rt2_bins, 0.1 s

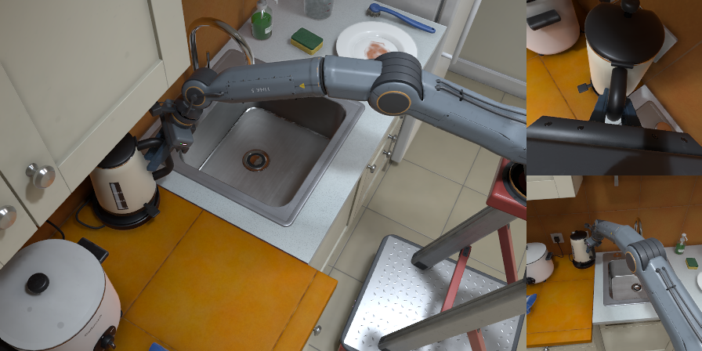R 893 342 1062, 41 38 -83, 70 -72 1, 24. Camera 279 930 2189, 25 -50 -83, -89 -46 1

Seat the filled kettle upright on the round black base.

0 128 128 123 128 128 128 254
